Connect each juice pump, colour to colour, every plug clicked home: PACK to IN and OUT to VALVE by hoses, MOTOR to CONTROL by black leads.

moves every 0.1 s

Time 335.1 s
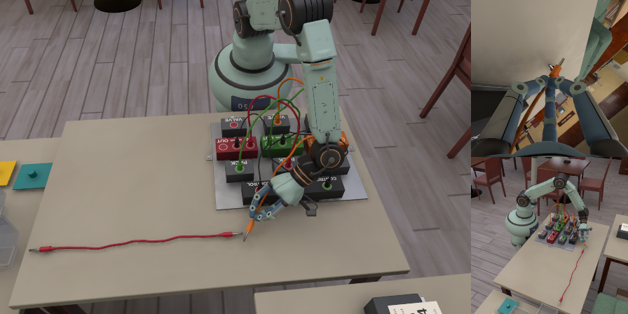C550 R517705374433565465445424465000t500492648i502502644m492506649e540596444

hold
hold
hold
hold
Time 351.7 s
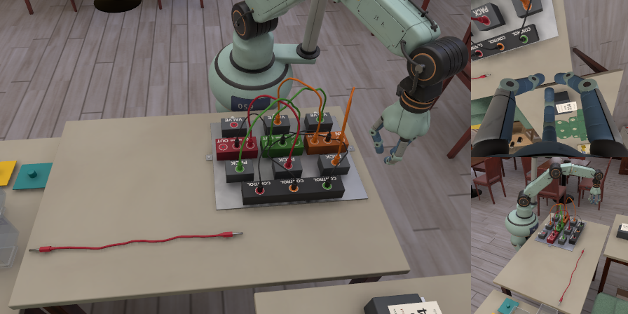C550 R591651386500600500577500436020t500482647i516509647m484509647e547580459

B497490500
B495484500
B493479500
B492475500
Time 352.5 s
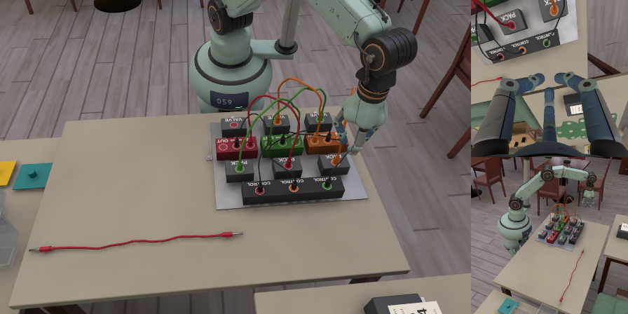C550 R569651393500600500577500436020t500482647i516509647m484509647e527580466

B489465500
B489465500
B490467500
B491470500
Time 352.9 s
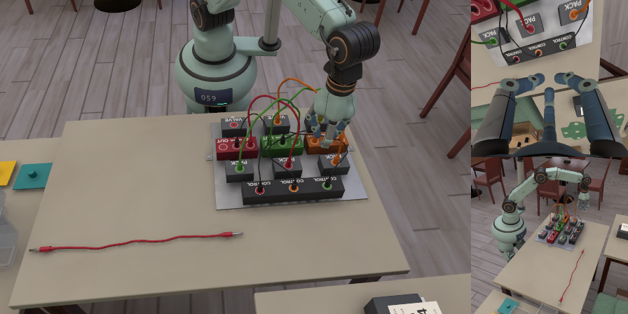C550 R556651398500600500577500436020t500482647i516509647m484509647e512580471

B492475500
B494479500
B495484500
B496489500
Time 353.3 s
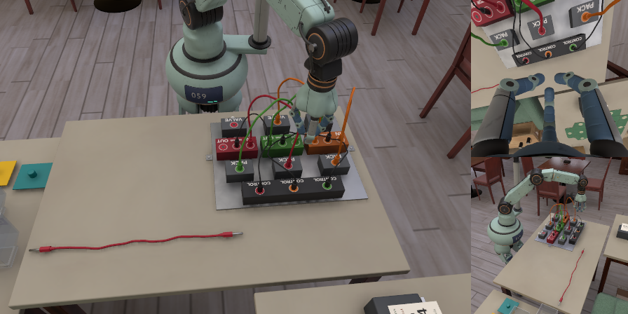C550 R546651401500600500577500436020t500482647i516509647m484509647e502580474

B498494500
hold
hold
hold
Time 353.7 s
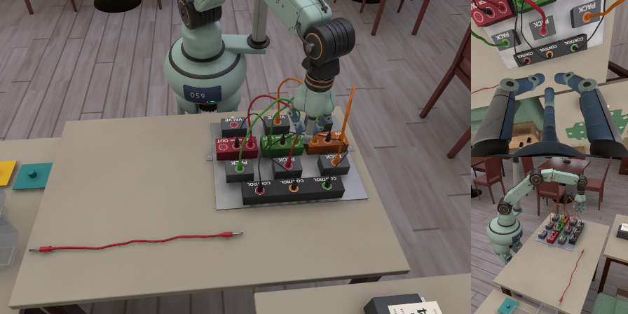C550 R545651401500600500577500436020t500482647i516509647m484509647e501580475

hold
hold
hold
R488506493500501497500
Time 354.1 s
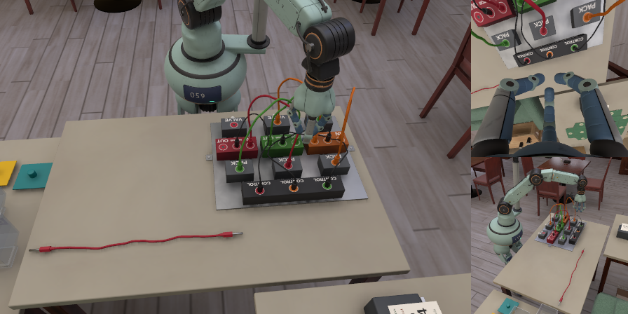C550 R545651401500600500577500436020t500482647i516509647m484509647e501580475

R475513485501503494500
R465517479502505490500
R461520477502507487500
R460521476501507485500
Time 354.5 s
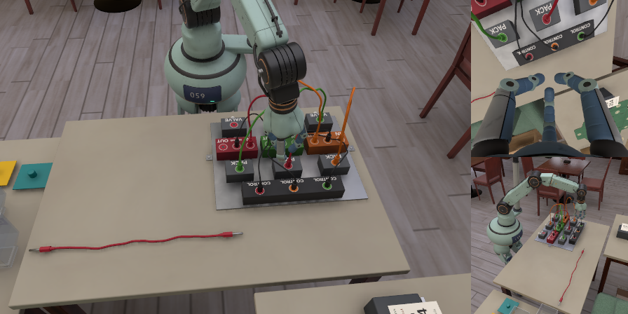C550 R530659392517599502571489430020t500482647i516509647m484509647e492580471

R460520477501507485500
R460520477502507486500
R460521476502507486500
R460522476501507485500
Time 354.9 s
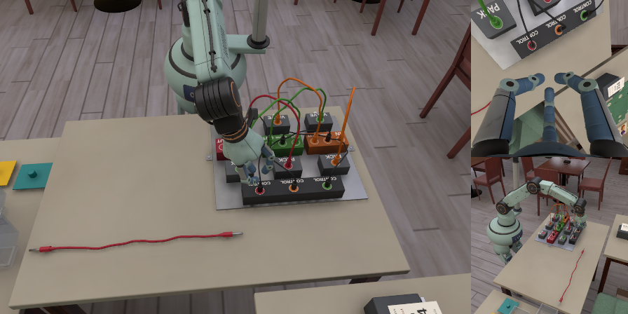C550 R513668381539592502559477423020t500482647i516509647m484509647e479586463

R461523477501507485500
R464528480502507486500
R469535483502507486500
R473539484501507485500
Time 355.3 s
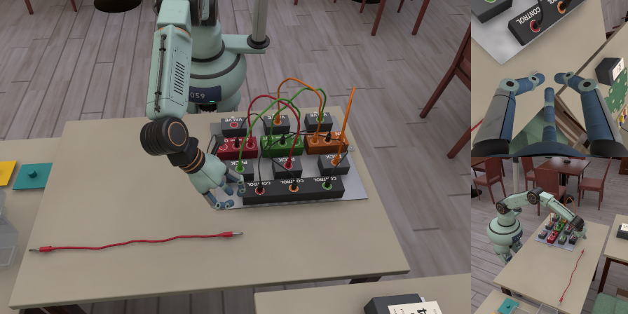C550 R499681372558582500545468416020t500482647i516509647m484509647e467598455

R474542485501507485500
R475543486501508486500
R478542488501507486500
R483536491501505489500
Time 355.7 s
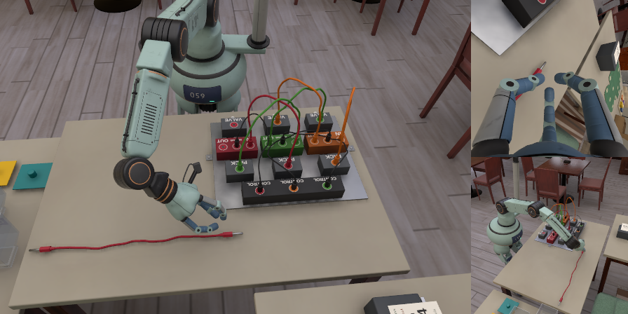C550 R490697367572569495530463412020t500482647i516509647m484509647e456618448

R488530493501504493500
R494522497
R498516499
R500508500
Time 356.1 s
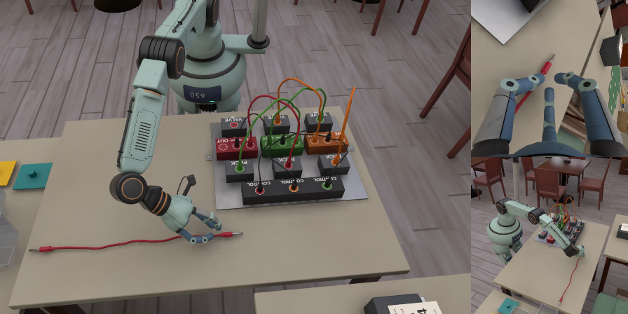C550 R487708365576564494525462411020t500482647i516509647m484509647e453630446

hold
hold
hold
hold
R505506500500501500500
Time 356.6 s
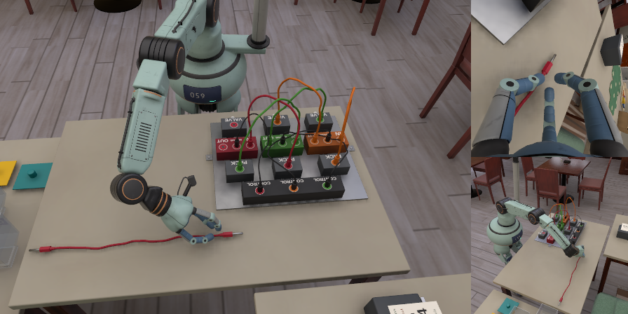C550 R487708365576565493525462411020t500482647i516509647m484509647e453631446

R509512501500502500500
R508514501
R505512500500501500500
R502509500
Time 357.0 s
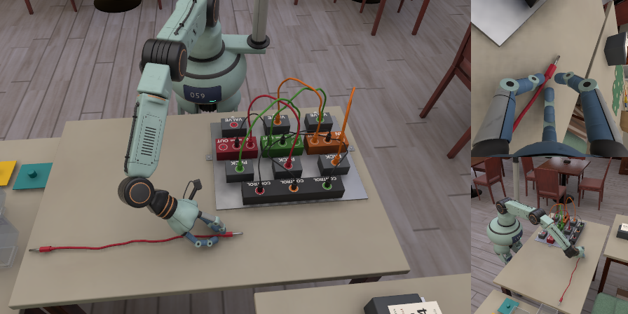C550 R490713365576565492523462410020t500482647i516509647m484509647e455632445

R500506500
R500504500
R500504500
Rt500498501
hold
Rt500502501i495497499m503497500
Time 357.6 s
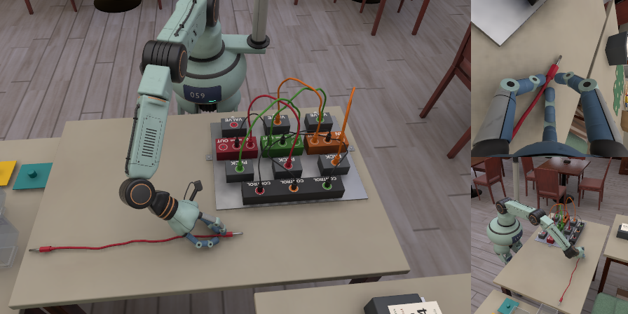C550 R490714365576564492523462410018t500484646i516509647m485510646e455633445

Rt500503501
Rt500503501i495497500m503497500
Rt500503501i496498500m503497500
Rt500503501i496498500m503497500
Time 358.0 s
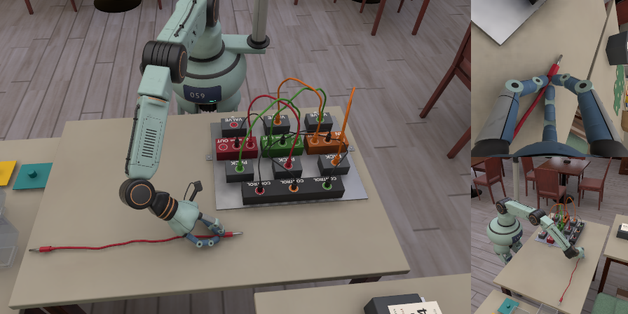C550 R490714365576564492523462410008t500489646i510506647m489507646e455633445

Rt500504501i496497500m503497500
Rt500505500i496498500m504496500
Rt500506500i496497500m505496500
Rt500501499i495497500m506495499
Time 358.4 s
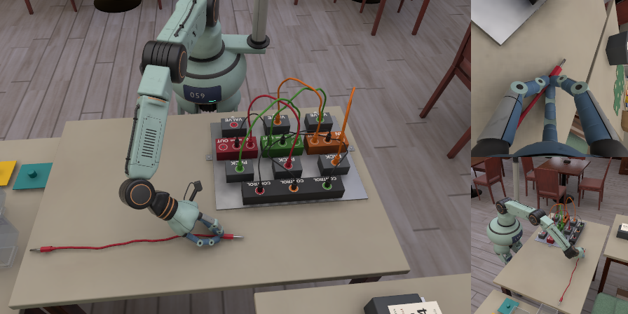C550 R490714365576564492523462410002t500492648i507504647m491507648e455633445

Ri494497499m501497498
Rt500504498i496498498m504496497
Rt500510496i491495494m511492494
R500503500
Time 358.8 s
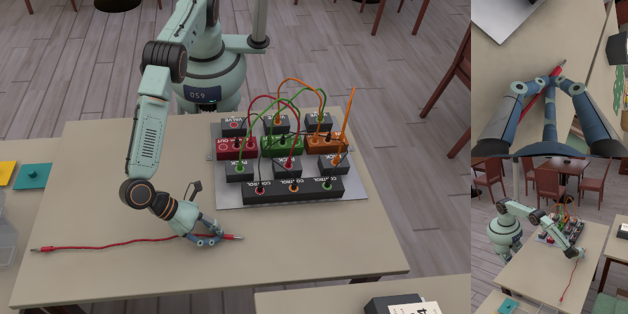C550 R490714365576564492523462410001t500492648i506504648m491507648e455633445

R500504500
R500505500t500509496
hold
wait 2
R501504500
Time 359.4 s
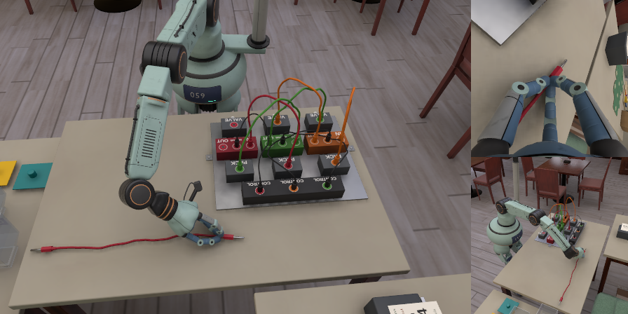C550 R490715365576564492522462410001t500493648i506504648m492507649e454634445

R501501500
R501497499
R501492499
R500487500
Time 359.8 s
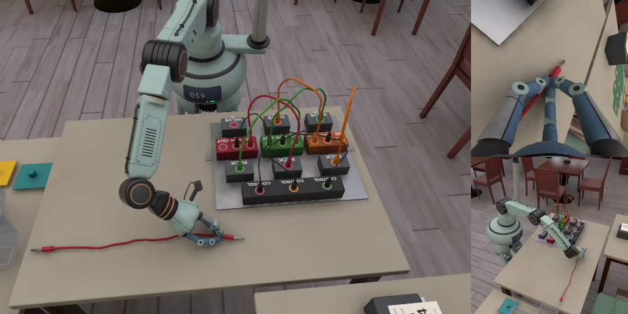C550 R490714365576564492522462410000t500493648i504503647m491507649e455632445

R500483501
R500482500
R500488500
hold
